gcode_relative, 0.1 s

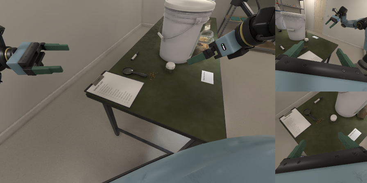R 347 -373 303, 65 4 -76, 21 -97 13, 110. L 506 95 302, -16 -98 -10, -98 17 -10, 110. Camera 94 -28 508, 62 -24 -75, -36 -93 0

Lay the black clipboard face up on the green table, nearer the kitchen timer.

T1 G91 G1 X0.1 Y-0.1 Z0.1
